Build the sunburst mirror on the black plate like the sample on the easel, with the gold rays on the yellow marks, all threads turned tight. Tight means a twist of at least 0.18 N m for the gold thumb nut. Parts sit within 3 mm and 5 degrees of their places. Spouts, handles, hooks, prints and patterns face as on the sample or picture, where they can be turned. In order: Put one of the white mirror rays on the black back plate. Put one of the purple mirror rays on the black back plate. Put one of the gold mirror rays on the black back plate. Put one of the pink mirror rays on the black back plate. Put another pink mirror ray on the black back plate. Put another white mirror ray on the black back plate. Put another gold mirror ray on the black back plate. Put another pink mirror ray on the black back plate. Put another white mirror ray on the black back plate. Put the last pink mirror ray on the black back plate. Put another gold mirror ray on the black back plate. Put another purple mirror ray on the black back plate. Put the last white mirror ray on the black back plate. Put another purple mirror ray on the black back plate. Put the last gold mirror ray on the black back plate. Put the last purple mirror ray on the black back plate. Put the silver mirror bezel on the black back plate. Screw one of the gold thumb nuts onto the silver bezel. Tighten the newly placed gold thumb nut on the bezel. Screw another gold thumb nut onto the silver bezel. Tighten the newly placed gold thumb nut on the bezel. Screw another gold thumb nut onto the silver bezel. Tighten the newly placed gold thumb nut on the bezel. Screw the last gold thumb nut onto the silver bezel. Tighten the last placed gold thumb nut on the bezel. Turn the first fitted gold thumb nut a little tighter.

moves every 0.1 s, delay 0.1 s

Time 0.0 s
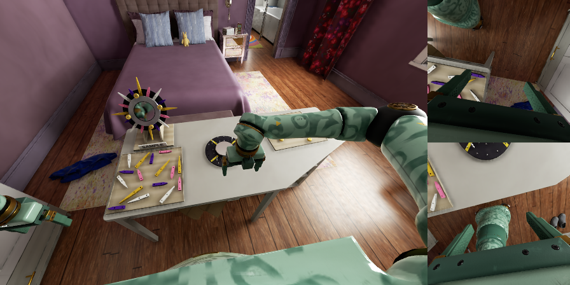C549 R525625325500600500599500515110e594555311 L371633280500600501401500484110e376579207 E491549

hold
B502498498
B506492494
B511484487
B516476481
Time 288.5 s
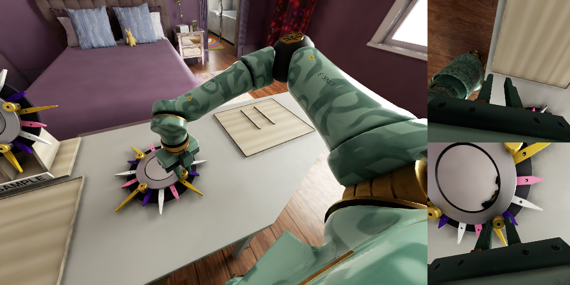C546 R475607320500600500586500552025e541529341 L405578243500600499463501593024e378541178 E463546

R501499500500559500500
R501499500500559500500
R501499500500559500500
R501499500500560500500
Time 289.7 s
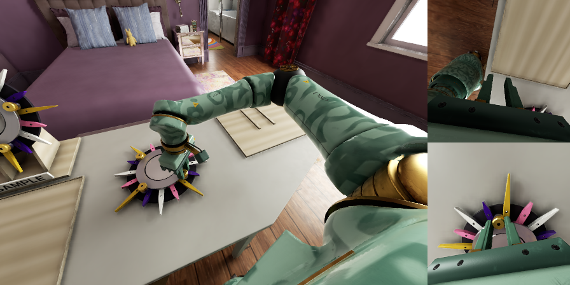C546 R475607320500600500446500416025e544545341 L405579243500600499463501593024e378541178 E463546

R501499499500560500500
R501499499500560500500
R501499499500559500500
R500499499500559500500
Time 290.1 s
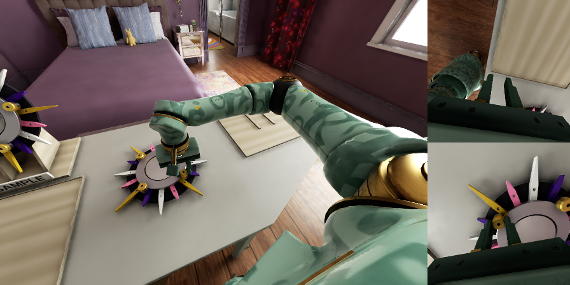C546 R476607320500600500400500491025e545551341 L405579243500600499463501593024e378541178 E463546

R500499499500559500500
R500499499500559500500
R500499499500559500500
R500499499500559500500
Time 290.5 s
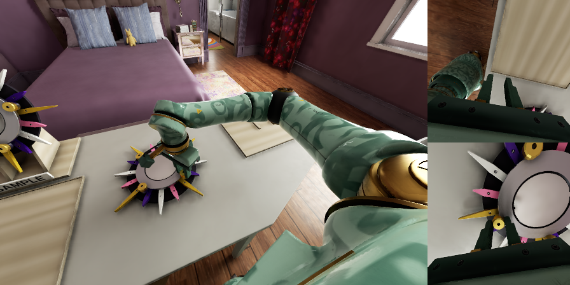C546 R476607320500600500431500572025e545558339 L405578243500600499463501593024e378541178 E463546

R500499499500559500500
R499499499500558501500
R499499500500558501500
R499499500500555501500e497522491
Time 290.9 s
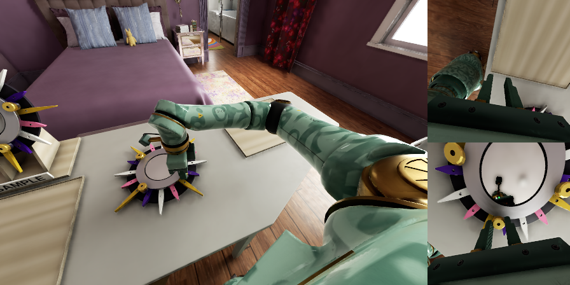C546 R476607320500600500512500599025e545565337 L405578243500600499463501593024e378541178 E463546

R499499500500537501500e497521491
R499499500500515501500
hold
hold
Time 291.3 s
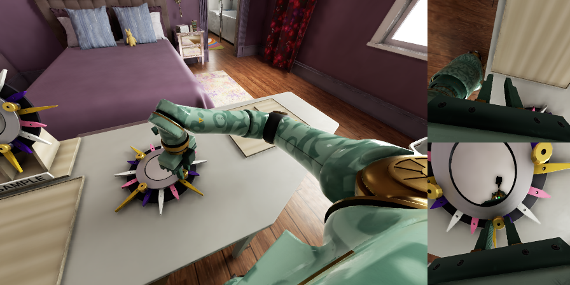C546 R476607320500600500545500589025e544571335 L405578243500600499463501593024e378541178 E463546

R499499500500499500510
hold
hold
hold
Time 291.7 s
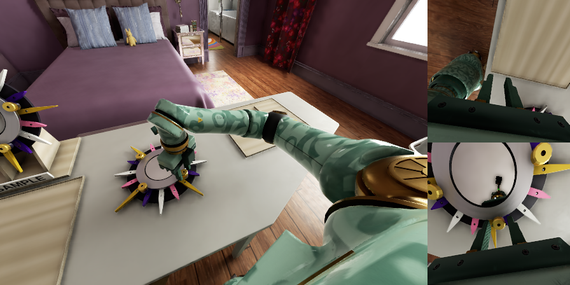C546 R475607320500600500545500590035e544570335 L405579243500600499463501593024e378541178 E463546

R501499499500490501500
R500499499500467501500
R500500500501448500500
R501500500501442500500e502477509
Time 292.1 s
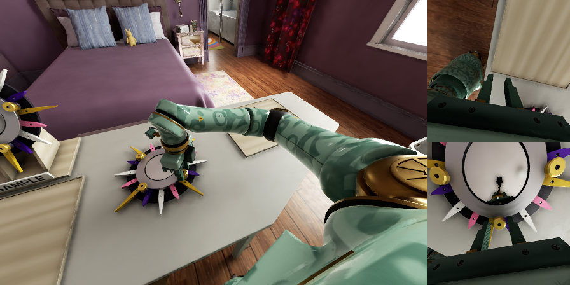C546 R475607320500600500502500600035e544567336 L405579243500600499463501593024e378541178 E463546

R501499499500441500500
R501499500500441500500
R500499500500442500500
R500499499500441500500
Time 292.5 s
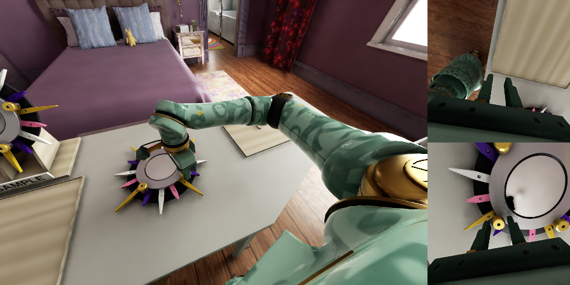C546 R475607320500600500423500564035e545558339 L405578243500600499463501593024e378541178 E463546

R501499499500441500500
R501499500500441500500
R500499500500441500500
R500500500500441500500
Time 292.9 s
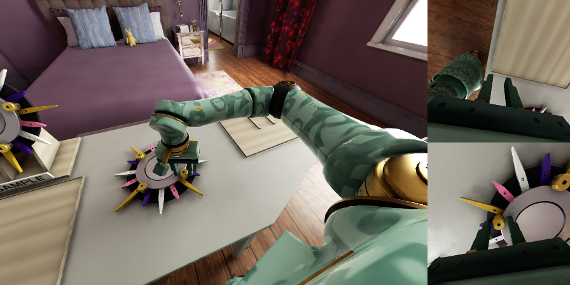C546 R475607320500600500402500480035e545550341 L405578243500600499463501593024e378541178 E463546

R501500500500441500500
R501499500500441500500
R500499499500441500500
R500499499500441500500
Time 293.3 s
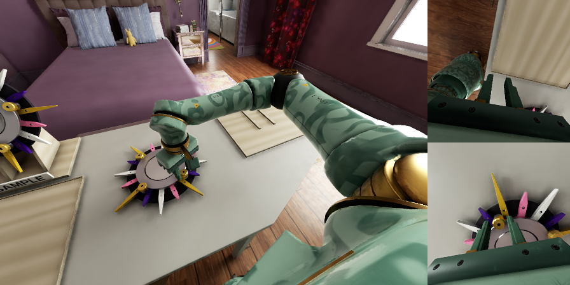C546 R475607320500600500455500411035e544544341 L405578243500600499463501593024e378541178 E463546

R501499500500442500500
R501499500500441500500
R500499499500441500500
R500499499500441500500
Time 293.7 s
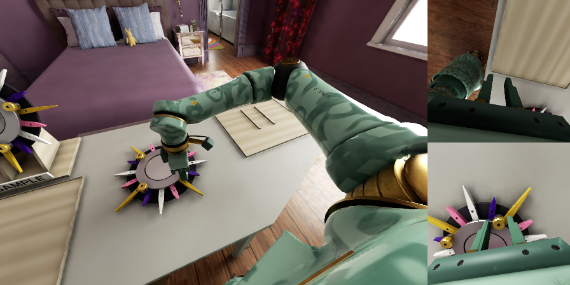C546 R475607320500600500541500409035e543538342 L405578243500600499463501593024e378541178 E463546

R500500500500441500500
R501500500499441500500
R501499500499441500500
R500499500500441500500
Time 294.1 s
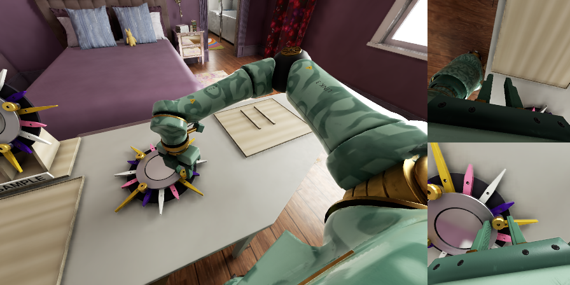C546 R476607320500600500597500476035e542533341 L405578243500600499463501593024e378541178 E463546

R500499499500441500500
R500499499500441500500
R501500500500441500500
R501500500500441500500
